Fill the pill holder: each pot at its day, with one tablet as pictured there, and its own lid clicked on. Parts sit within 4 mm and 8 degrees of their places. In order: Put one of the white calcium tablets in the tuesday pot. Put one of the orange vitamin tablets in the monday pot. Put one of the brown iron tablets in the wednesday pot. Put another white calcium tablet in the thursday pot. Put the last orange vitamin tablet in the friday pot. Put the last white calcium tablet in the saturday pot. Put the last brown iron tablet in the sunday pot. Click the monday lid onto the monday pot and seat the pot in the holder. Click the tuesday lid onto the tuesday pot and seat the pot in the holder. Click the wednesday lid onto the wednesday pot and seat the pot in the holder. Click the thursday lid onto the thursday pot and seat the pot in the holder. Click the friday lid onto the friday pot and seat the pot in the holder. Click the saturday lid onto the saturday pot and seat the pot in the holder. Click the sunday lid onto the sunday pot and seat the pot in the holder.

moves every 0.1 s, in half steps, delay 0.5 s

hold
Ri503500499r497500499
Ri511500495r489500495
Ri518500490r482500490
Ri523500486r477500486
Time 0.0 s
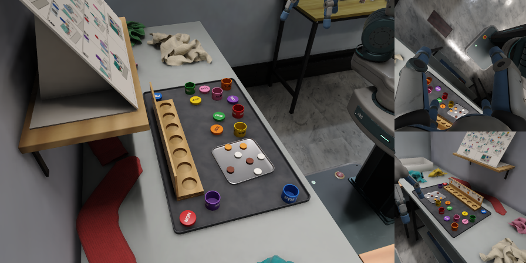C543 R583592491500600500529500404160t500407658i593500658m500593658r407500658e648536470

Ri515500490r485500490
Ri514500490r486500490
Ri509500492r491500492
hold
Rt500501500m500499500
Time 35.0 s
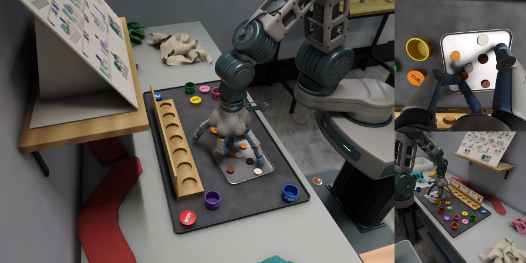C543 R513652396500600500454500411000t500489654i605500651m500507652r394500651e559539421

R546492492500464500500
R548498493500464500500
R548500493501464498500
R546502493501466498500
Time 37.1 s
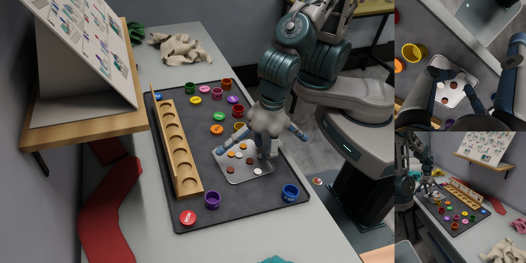C543 R536650392500600500520500402031t500475657i624500638m500525657r376500638e573536431

hold
hold
Rt500505500m500495500
R500502500
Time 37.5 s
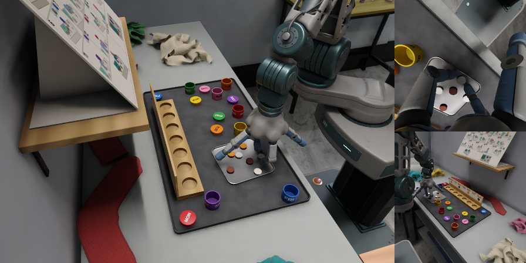C543 R536654392500600500520500402031t500475657i624500638m500525657r376500638e570537429

Rt500505500m500495500
R500502500t500505500m500495500e498504508
Rt500505500m500495500
R501502503t500505500m500495500
Rt500501499m500499499
Ri498500502m500499499r501500501
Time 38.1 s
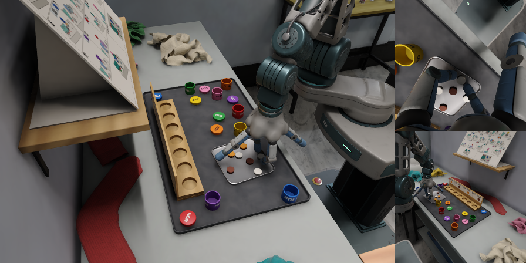C543 R536654392500600500520500402024t500479657i624500638m500522657r376500638e570537429

hold
Rr502500501
hold
Rr502500502
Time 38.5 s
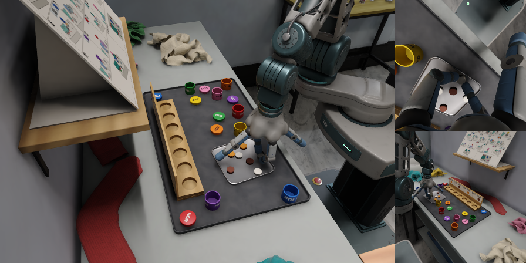C543 R536654392500600500520500402015t500483658i624500638m500518658r376500638e570537430

hold
R500500500
R500498500
R500492500r499500499
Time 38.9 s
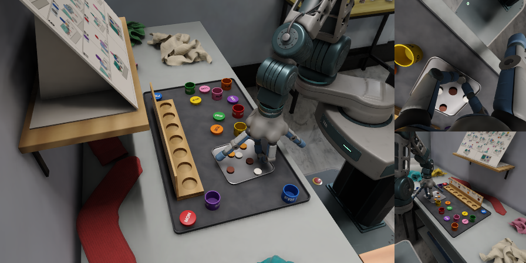C543 R536654392500600500520500402016t500483657i622500640m500518657r377500639e570537430

R500486500r499500499
R500484500
R500482500
R500486500t500503501i502500498m500496501r498500498
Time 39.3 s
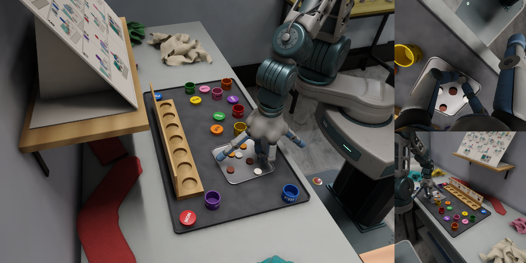C543 R536654392500600500520500402016t500483657i622500640m500518657r379500641e570537430

hold
Rt500504500m500495500r498500498
Rt500505500m500494500
Rt500505500m500494500
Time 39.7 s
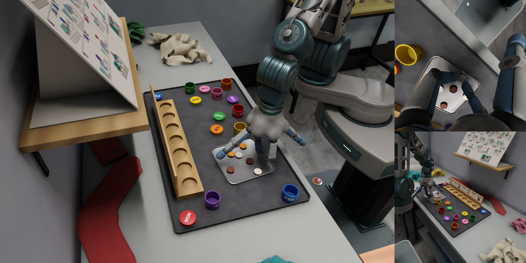C543 R536652392500600500520500402015t500483657i622500640m500517657r378500640e571537431

Rt500505500m500494500
Rt500502499m500498499
Rm500498498r501500501
Rt500492503m500507502
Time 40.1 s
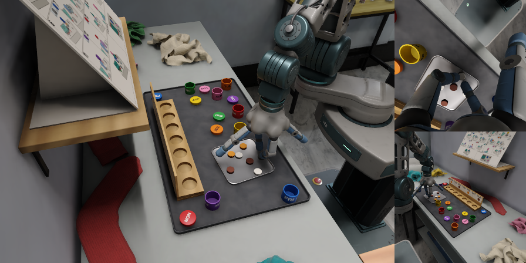C543 R536650392500600500520500402008t500486658i624500639m500514658r377500639e572537432

Rt500470508m500527508
Rt500443507m500557507r499500500
Rt500435499m500569500
Rt500453495m500555495
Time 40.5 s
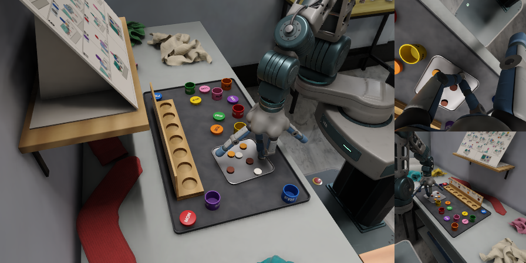C543 R536650392500600500520500402000t500491657i624500638m500508658r376500638e572537432

Rt500472494m500534493
Rt500485495m500519494
hold
Rt500499498m500502498
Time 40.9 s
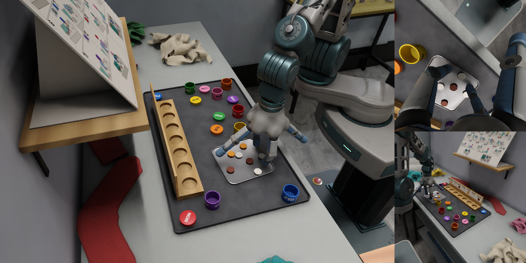C543 R536650392500600500520500402076t500449666i624500638m500544666r376500638e572537432

R500500500499500502500t500511499m500490499
Rt500512500
R500500500498500504500t500511500m500489500
Rt500512500m500489500
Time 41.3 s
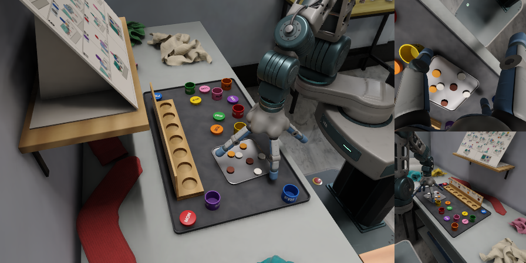C543 R536650392500600500520500402160t500409659i624500638m500590659r376500638e572537432

R500502500500500504500t500511500m500489500
R500502500500500504500t500511500m500489500
Rt500511500m500489500
R500500500498500504500t500511500m500489500
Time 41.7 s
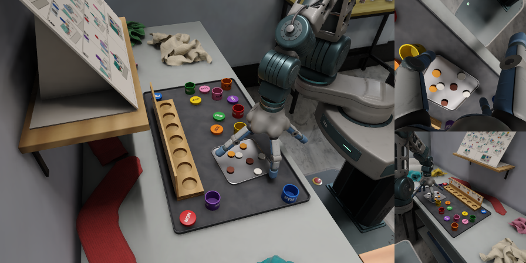C543 R536650392499600500520500402145t500419658i624500638m500582658r376500638e572537432

Rt500511500m500489500
R500500500500500504500t500512500m500489500
Rt500512500m500489500
R501500498498500504500t500512493m500488499
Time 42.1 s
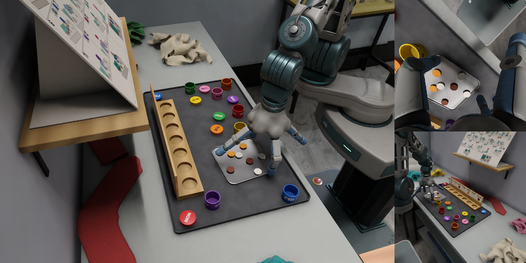C543 R536650392496600499520500402119t500432658i624500638m500570658r376500638e573536433

R500502500498500504500t500512482m500488495
R500502500500500504500t500512476m500488486
Rt500512478m500488478
R500500500498500504500t500511486m500488474
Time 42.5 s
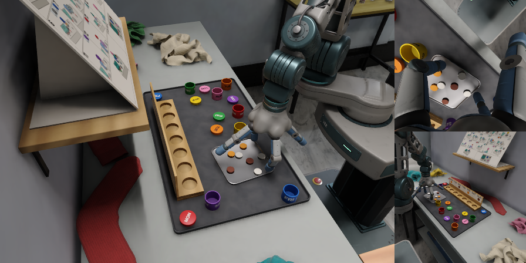C543 R536651392494600499520500402091t500447658i624500638m500557658r376500638e574536433

R500500500498500504500t500509494m500489482e504504511
Rt500503498m500489490e502506510
R502500501501500503500t500502498m500499499
R500502500500500504500t500502500m500497499
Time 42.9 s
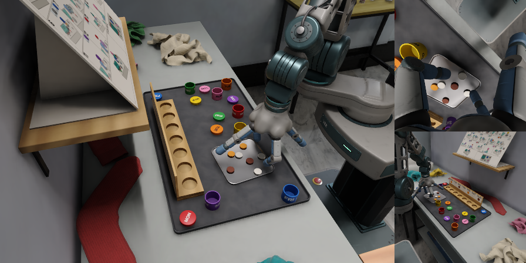C543 R536651392491600498520500402059t500464637i624500638m500542650r376500638e574536434

R500502500498500504500t500503498i499500501m500495496r501500501
R500500500498500504500t500505496i496500503m500490492r504500504
R500500500t500501500i500500499m500498499r501500500
R500502500500500504500t500499501m500501502r499500499
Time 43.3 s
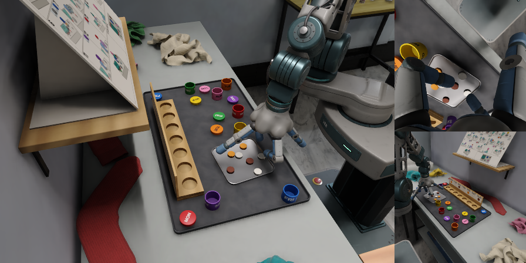C543 R536651392489599498520500402036t500473628i624500638m500529628r376500638e575537435

Ri503500498
Ri501500500
hold
Ri499500500
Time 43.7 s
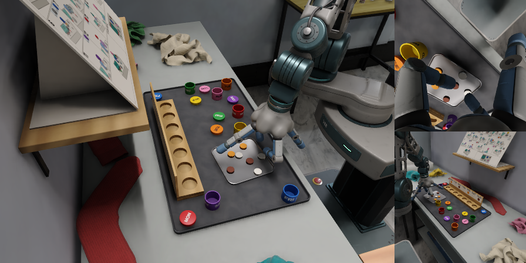C543 R536651392486599497520500402027t500477626i622500640m500523624r378500640e576537436

hold
R500502500
R500512500
R500522500
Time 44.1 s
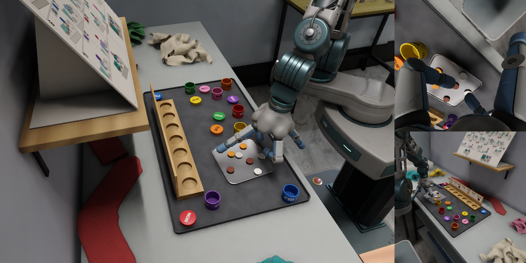C543 R536651392484599497520500402031t500475627i624500638m500525627r376500639e576537436

R500528500
R500530500
R500526500e488510488
R500520500e494510495
R501512503e496508498
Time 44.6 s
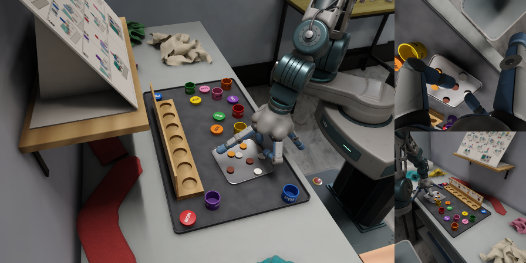C543 R536653392484599497520500402031t500475627i624500638m500525627r376500638e576537435

R500508500e498504499
Re499502502
hold
hold
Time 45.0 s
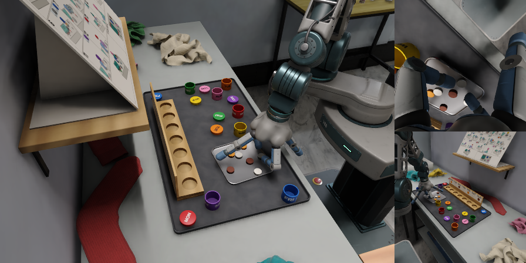C543 R536659392485599497520501402031t500475627i624500638m500525627r376500638e573538431

hold
R502502501500492500500
R502506501500486500500
R502508501500490500500
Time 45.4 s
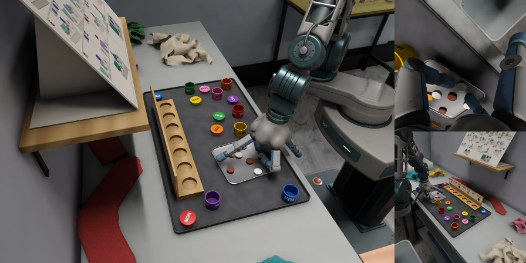C543 R536660392484599497520500402031t500475627i624500638m500525627r376500638e572540430

R500508500
R500508500500498500500
R500506500
R500506500
Rt500499501
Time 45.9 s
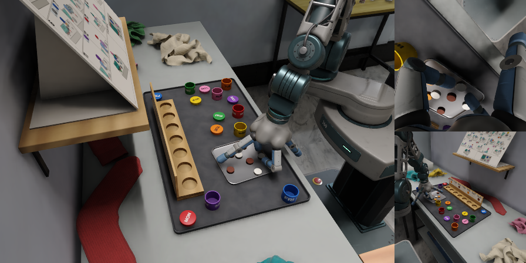C543 R536661392485599496525500403031t500475627i624500638m500525627r376500638e572540431

Rt500499502m500501502
hold
hold
R500502500t500504502m500496502
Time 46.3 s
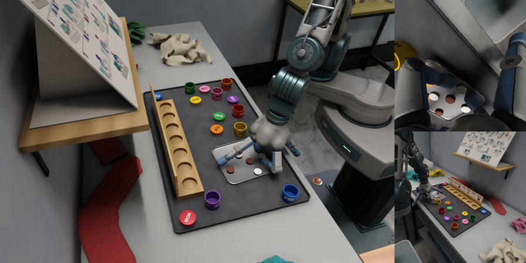C543 R536662392485599496527500404030t500475626i624500638m500524626r376500638e572540430

R500500500t500504501m500496501
Rt500504501m500496501
Rt500505500m500495500
Rt500505500
R500504500t500505500m500495500
Rt500499500m500499500
Rt500500499i498500502m500498498r502500502
Ri495500505r505500504
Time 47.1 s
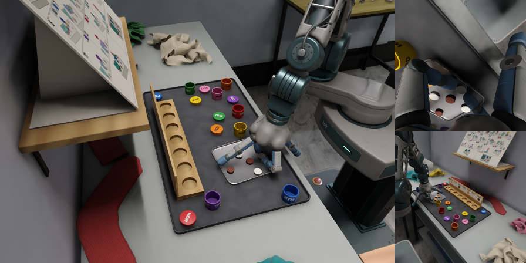C543 R536662392485599496527500404022t500480627i624500638m500521627r376500638e572540430

Ri493500506m500498499r506500506
Rt500501500i494500505r506500505
Ri496500504r507500505
Ri496500503r505500504
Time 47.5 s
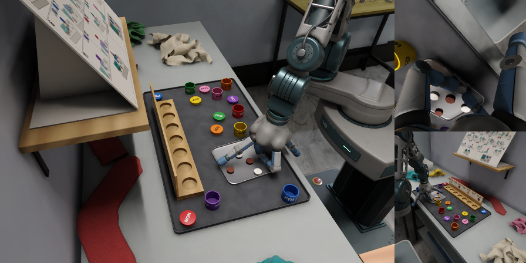C543 R536662392485599496527500404016t500483627i624500638m500518627r376500638e572540430

R500500500i496500503r505500503
R500498500i497500502r505500503
R500492500i496500503r503500502
R500486500i496500503r505500503
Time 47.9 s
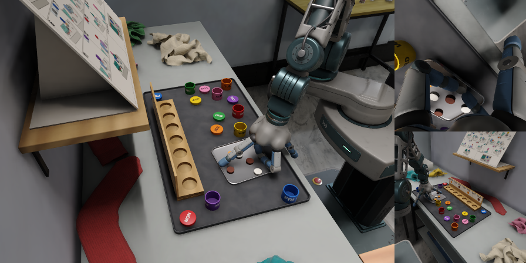C543 R536662392485599496527500404015t500483626i617500644m500517626r383500644e572540430

R500484500m500499499r502500502
R500484500i499500500r501500500
R500488500i501500499r499500499
R500494500i500500499r498500499
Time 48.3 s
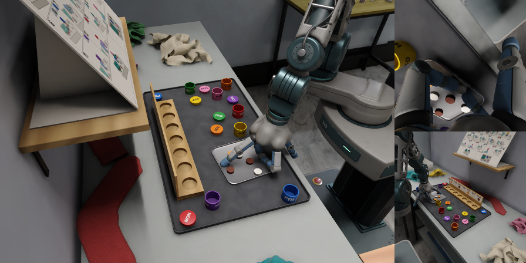C543 R536662392485599496527500404016t500483627i615500646m500517627r388500648e572540430

Ri499500501
hold
Rm500498499r497500498
R500498500i499500501r495500496
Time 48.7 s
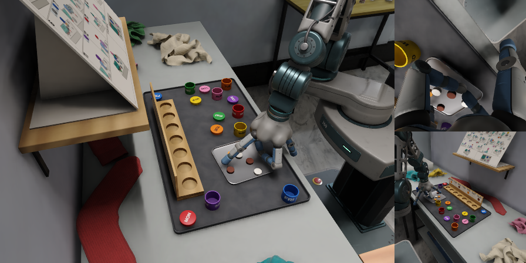C543 R536658392485599496527500404016t500483627i612500648m500518627r391500650e573539432

R500488500r496500497
R497476505i500500499
R494464526i501500499
R489460550i500500499
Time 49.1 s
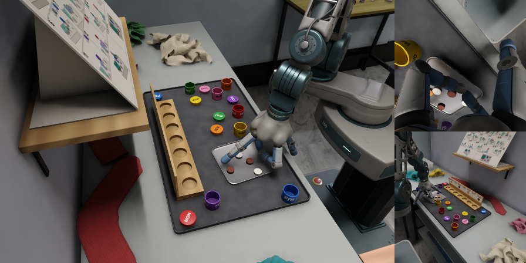C543 R536658392485599496527500404016t500483627i612500648m500518627r388500648e574539433

R484466577i498500502
R480478595i497500502m500498498r501500500
R477488605i497500502r501500501
R478496607i500500499r502500501
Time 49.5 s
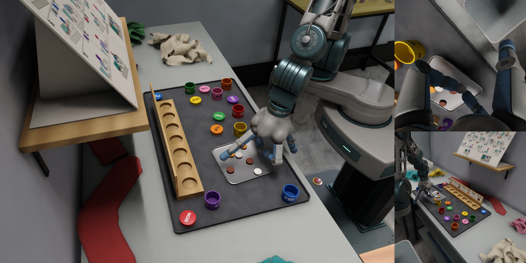C543 R536655393485599496527500404016t500483627i611500649m500518627r384500645e575538435

R478500607i499500500r505500503
R477500609500500500500i499500501m500498499r503500502
R476500607r505500503e509502536
R476500607r505500503
